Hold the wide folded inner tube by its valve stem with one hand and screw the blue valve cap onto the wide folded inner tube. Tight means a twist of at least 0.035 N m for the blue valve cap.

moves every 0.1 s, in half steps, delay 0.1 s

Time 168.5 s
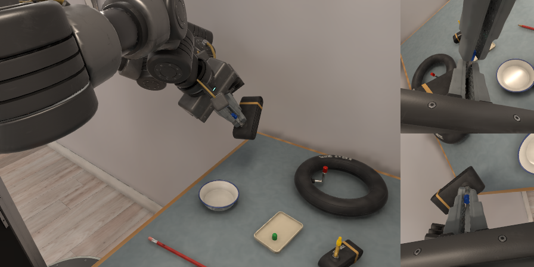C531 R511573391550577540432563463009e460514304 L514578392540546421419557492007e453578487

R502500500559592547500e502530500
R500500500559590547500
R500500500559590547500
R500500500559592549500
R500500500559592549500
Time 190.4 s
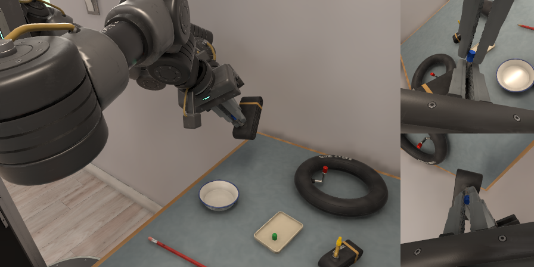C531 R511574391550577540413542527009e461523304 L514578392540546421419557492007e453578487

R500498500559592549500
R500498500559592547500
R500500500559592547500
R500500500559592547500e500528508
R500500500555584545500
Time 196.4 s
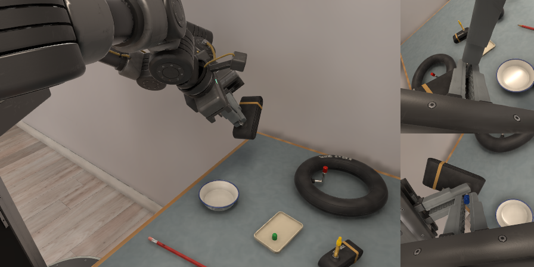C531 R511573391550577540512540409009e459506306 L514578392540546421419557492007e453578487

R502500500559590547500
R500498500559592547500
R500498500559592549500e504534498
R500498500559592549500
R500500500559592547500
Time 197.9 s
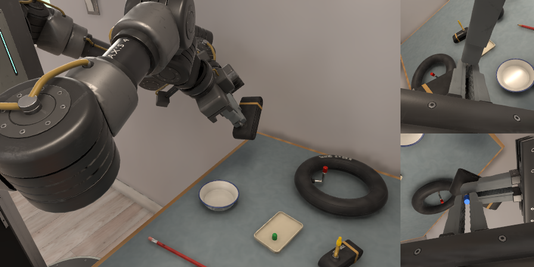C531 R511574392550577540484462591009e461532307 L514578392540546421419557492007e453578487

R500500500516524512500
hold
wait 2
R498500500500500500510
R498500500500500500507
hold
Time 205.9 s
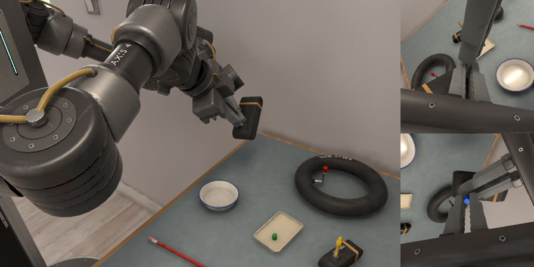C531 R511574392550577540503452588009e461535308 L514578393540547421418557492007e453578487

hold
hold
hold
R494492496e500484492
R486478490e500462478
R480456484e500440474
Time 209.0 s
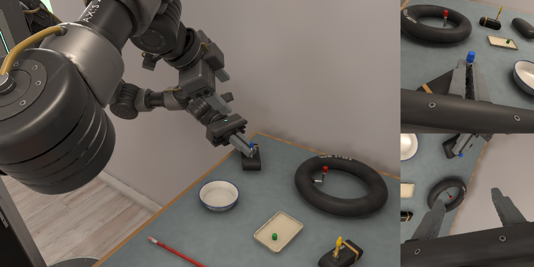C531 R507559388550577541503451587070e461526305 L525610409558524422419500441007e427603485

hold
hold
hold
L500500500500500500519
hold
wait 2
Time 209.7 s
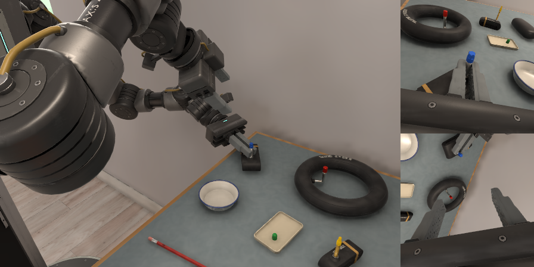C531 R507559387550577541503451587070e461526305 L524610408558524422420500441013e427603485

hold
hold
L492496510
L480488526
L467474546500500500515
L457456559
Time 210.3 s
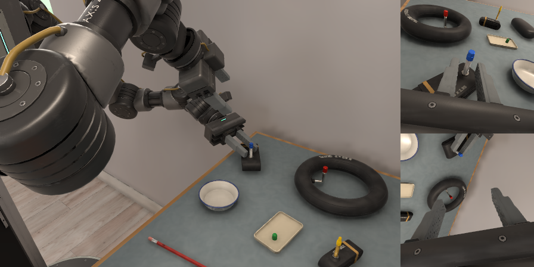C531 R507559387550577541503451587070e461526305 L523609410558524422420500441026e426603487

L453442563500502500526
L453430561
L461436552500500500516
L474450538e486484536
L484470520
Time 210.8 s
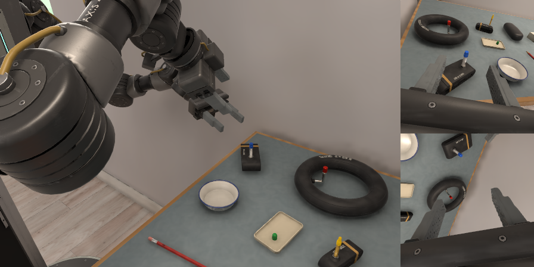C531 R507559388550577541503451587070e461526305 L512595425558524422420500441069e418598503

L494486508
L498496502
hold
hold
hold
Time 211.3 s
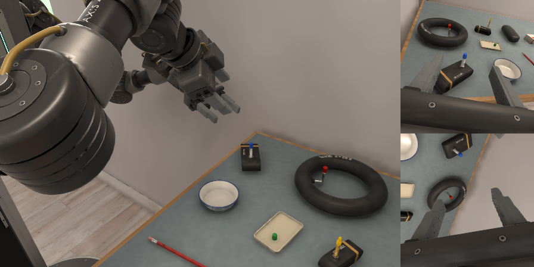C531 R507559387550577541503451587070e461526305 L510592428558524422420500441070e417597505

hold
hold
hold
hold
hold
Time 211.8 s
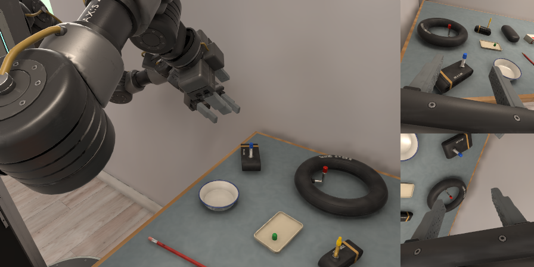C531 R507559388550577541503451587070e461526305 L510592428558524422420500441070e417597505

done
